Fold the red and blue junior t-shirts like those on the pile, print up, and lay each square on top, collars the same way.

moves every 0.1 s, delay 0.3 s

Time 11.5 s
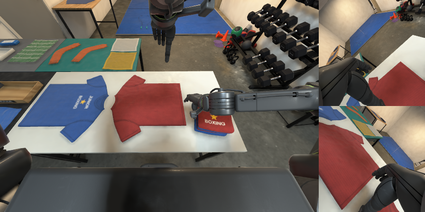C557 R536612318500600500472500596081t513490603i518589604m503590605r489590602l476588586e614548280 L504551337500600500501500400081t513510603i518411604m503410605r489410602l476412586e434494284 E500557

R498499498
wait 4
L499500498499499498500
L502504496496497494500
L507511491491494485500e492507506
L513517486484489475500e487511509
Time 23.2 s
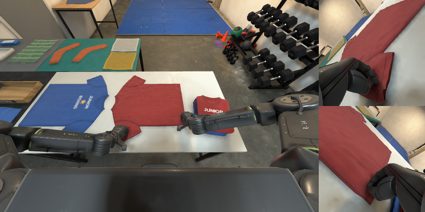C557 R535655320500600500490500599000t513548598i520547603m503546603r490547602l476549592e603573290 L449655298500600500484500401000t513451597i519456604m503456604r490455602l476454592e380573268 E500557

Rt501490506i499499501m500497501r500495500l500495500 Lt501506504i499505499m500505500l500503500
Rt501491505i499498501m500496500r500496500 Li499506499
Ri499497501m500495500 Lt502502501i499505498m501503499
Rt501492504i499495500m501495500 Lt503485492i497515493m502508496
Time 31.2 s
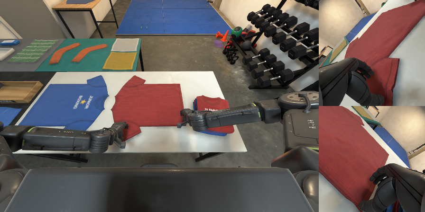C557 R535649321500600500489500599048t513509604i518570605m503570605r489570602l477571591e604570290 L449649299500600500484500401049t512491605i517430605m503430605r490430603l477428592e378570267 E500557

R499500499 L501500500
hold
L500501500
R500501499
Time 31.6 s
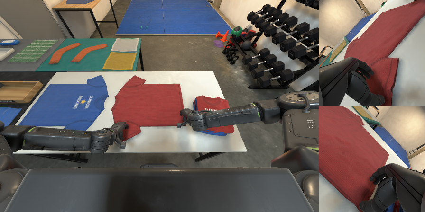C557 R534649321500600500489500599048t513509604i518570605m503570605r489570602l477571591e604570290 L449649299500600500484500401049t512491605i517430605m503430605r490430603l477428592e379571267 E500557

R499501499
R499502500 L501501499
R500502500 L501502499
R500504499 L501505499
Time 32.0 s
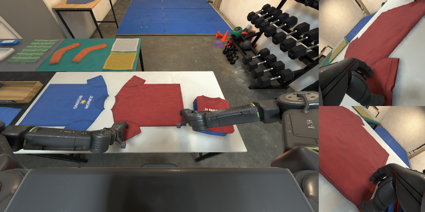C557 R534650321500600500490500599048t513509604i518570605m503570605r489570602l477571591e603570290 L449650300500600500484500401049t512491605i517430605m503430605r490430603l477428592e379571267 E500557

R500506499 L500507499
R500508498 L500508499
R500509499e497503502 L500509499
R500509499e497503502 L501509499
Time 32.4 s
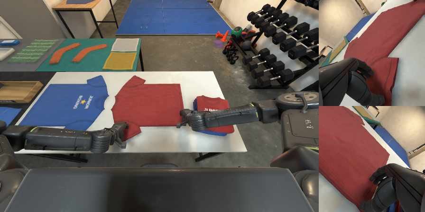C557 R534651322500600500490500599048t513509604i518570605m503570605r489570602l477571591e603571290 L449651300500600500484500401049t512491605i517430605m503430605r490430603l477428592e379572268 E500557

R500508499e497503502 L501508499
R500506499e498503501 L500506499
R501504499e499502500
Re500501500
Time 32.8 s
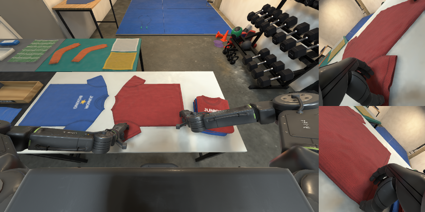C557 R534654322500600500489500599048t513509604i518570605m503570605r489570602l477571591e602573291 L449654300500600500484500401049t512491605i517430605m503430605r490430603l477428592e380573268 E500557

Rm501500500 Lt500499500
hold
Rm501499501
Ri500500501 Li501501501
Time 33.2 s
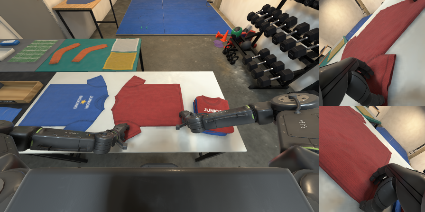C557 R534655322500600501489499599048t513509604i518570605m503570605r489570602l477571591e602573291 L449655300500600500484500401049t512491605i517430605m503430605r490430603l477428592e380574269 E500557

Rt500501500i500498501r500499500l500499500 Lt500498500i501502501m500502501r500501500l500501500
R500501499t500504500i500498500m500499500r500494500l500495500 Lt500496499m500501500r500505500l500506500
Rt500509500i500496500m500498500 L500501500t501492500i500504500m500502500
R500502500t501513498i500493499m500497499l500496500 Lt501487498i500507499m500504499r500505500l500505500
Rt501511499m500496500r500497500l500497500 Lt501489499i500507499m500504500r500503500l500503500
Rt500506499i500494499m500496500r500496500l500496500 Li500506499m500504500r500504500l500504500
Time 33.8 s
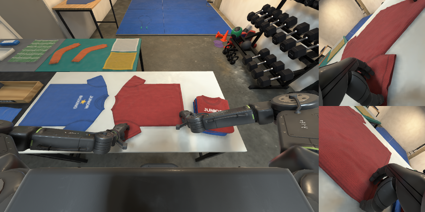C557 R534655322500600501489499599044t513512604i518568605m504569605r489566603l477567591e602573291 L449655300500600500484500401045t513488604i518431606m503431605r490434603l477433592e380573269 E500557

R501501499t500501500i500496500m500496500r500495500l500495500 L500501500t500498500m500503500r500505500l500504500
hold
R501501500t500496501i500500501m500499501r500501500l500501500 Lt499503501i500500501r500500499l500499500
Rt499493501i500502501m500501501r500505500l500505500 L500501500t499507501i500498501m500499501r500495500l500496500
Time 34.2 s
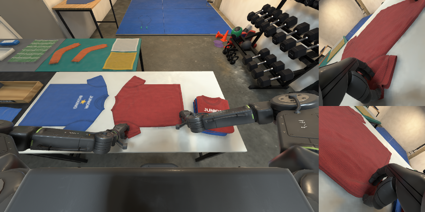C557 R534655322500600501489499599029t513522603i518563605m504565605r489561603l477563591e602573291 L450655300500600500484500401029t514478603i518438605m503436605r490439603l477437592e380573269 E500557

Rt499492501i500503500r500506500l500506500 Lt499508501i500497501m500498501r500494500l500494500
Ri500504500m500502500 Lt499508501i500496500
Rt500497500i500504500m500503500 Lt500506500
Ri500504500 Lt500505500i500497500
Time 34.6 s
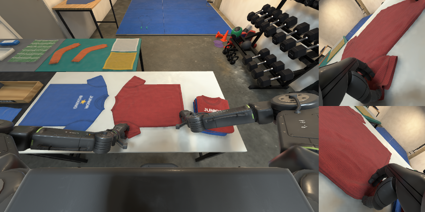C557 R534655323500600501489499599034t513516604i518562605m504564605r489564603l476566592e602573291 L450655300500600500484500401033t513483604i518437605m503436605r490436602l476435592e380573269 E500557

R500501499m499503501 Li500497500m500498500
Rt500501500i500500501m500500501r500499500l500499500 Lt500498500i500499500m500499500r500503500l500503500
R500501500t500503500i500499500r500495500l500495500 L500501500t501492500i500503500m500501500r500506500l500506500
Rt501508499i500496500m500499500 Lt501487499i500506500m500503500
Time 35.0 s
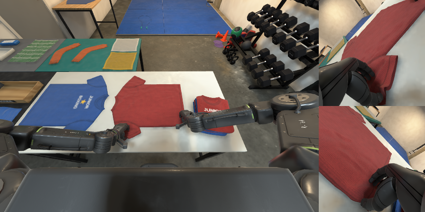C557 R534655323500600501489499599039t512514604i518566605m503565605r489566603l476567591e602573291 L450655300500600500484500401041t512488604i518434605m503435605r490435602l477432592e380573269 E500557

Rt501512498i500494499m500497499r500495500l501495500 Lt501487498i500506499
Rt501508499 Li500505500m500503500r500502500l500503500
Rt500506499i500495499m500497500r500497500l500497500 Lt500496499i500503500r500502500
Rt500501500i500497500r500497500l500497500 L500501499t500502501i500501500r499500500l501500500
R500501499 L500501500t499507502i500499501r500498500l501498500
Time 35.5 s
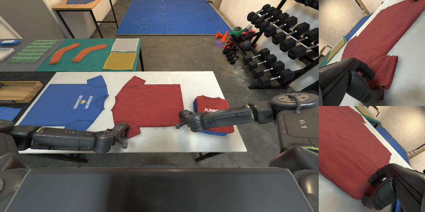C557 R534655323500600501489499599027t513523603i518562605m503563605r489560603l477562591e602573291 L450655301500600500484500401025t513476603i518439605m503438605r490440602l476438592e380573269 E500557

Rt500499501r500498500l500498500 Lt499508502m500500501r500497500l500497500
R500501500t500502500i500497500m500498500r500498500l500498500 Lt500505501i500500501m500501501r500499500l500499500
Rt500503500 L500501500t500504501
R500501500t500504499i500497500m500497500r500498500l500498500 Lt500501500i500501500m500501500r500502500
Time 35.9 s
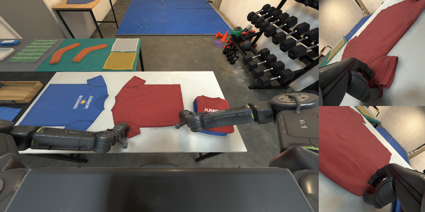C557 R534655323500600501489499599022t513525603i518559605m503561604r489557603l477559592e601573291 L450655301500600500484500401025t513477604i518440605m503439605r489440602l477439592e380573269 E500557

R500501500t500504499i500497500r500498500 L501502500t500497500i500502500r500506500l500506500
R500501500t500504499i500497499m500498500l500498500 L501502500t501492499i500505499m500502500r500507500l500507500
R500501500t500505499i500496499m500497500r500498500 Lt501487497i500506498m500503499
Rl500498500 L500502500t501488497i500507498l500503500
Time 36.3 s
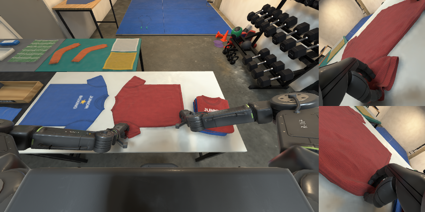C557 R534655323500600501490499599018t513527603i518557605m503558604r489555603l477557592e601573291 L450655301500600500484500401027t513480604i518442606m503441605r489440602l477438592e380573269 E500557

Rt500501500i500498500r500498500 L500501500t500493498i500504499r500502500l500502500
Rt500498501i500500501l500498500 Lt500499500i500502500
Ri500500501r500498500 Lm500501501r500502500l500502500
R501501500 Lt500499500i500502500
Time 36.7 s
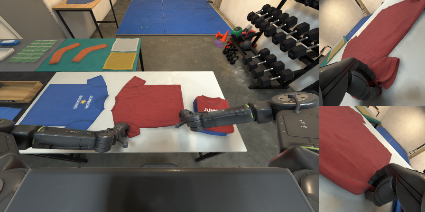C557 R534655323500600500490500599010t514532602i517553604m503555604r489553602l477555592e601573291 L450655301500600500484500401010t513469602i518448604m504444604r489447602l477445592e380574269 E500557

Ri500499500m500499500r500498500l500499500 L500501500t500497499i500503499m500502500l500502500
R500501500t500505499i500497499m500498500l500499500 Lt500496499i500504499m500502500r500502500
R500501500 Ll500502500
Rt500504499i500498500l500499500 L501500500t500499500i500502500
Rm500499500r500499500l500499500 Lt500499500m500501500
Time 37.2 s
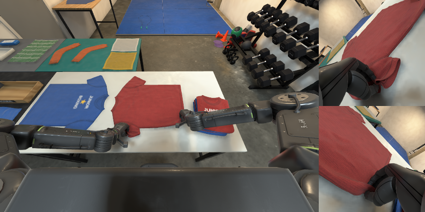C557 R534655324500600500489500599010t514531603i517552604m504554604r489550603l476553592e601573291 L450655302500600500484500401006t513466602i518450604m504446604r489449602l477448592e381574269 E500557

Rt500504499i500497500m500498500l500498500 Lt500498500i500502500r500501500
R500501500 Lt500497499i500503499m500501500l500501500
Rt500503499r500499500 Lr500501500
Rt499500500i500499500r500498500l501499500 Lt500499500i500502500r500501500l500502500
Rt499498500 Lt500501501i500501501m500500501r500501500
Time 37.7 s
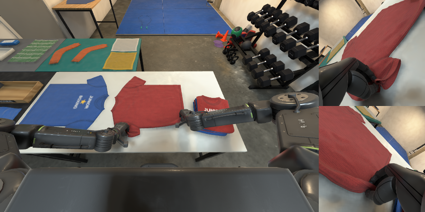C557 R534655324500600500490500599004t514534602i518550604m504552604r489549602l476551592e601573291 L450655302500600500484500401004t513466602i518451604m504448604r489451602l477449592e381574270 E500557

Rt499497501i500501500m500500501
Rm500501501 Lt500502501r500501500
Rt500497501i500502501 L500501500r500502500l500501500
Lt500502501
Rt500501500i500500501 Lt500499500i500501500m500501500
R501500501t500507498i500498499m500499500l500499500 L500500501t500494498i500503499m500502500l500501500
Rt501509497i500496498m500498499 L500500502t501492497i499504498m500503499r500501500
R500500501i500496499
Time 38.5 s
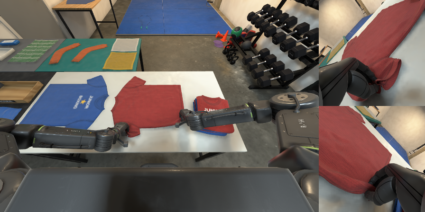C557 R534655324500600500489500599008t513530603i517550605m503551605r489547603l477550592e601573292 L450655302500600500484500401005t513468603i518452605m504449604r489454602l476452592e381573270 E500557

Rr500499500 Lm500502500
Rm500499500
hold
Rt500506498
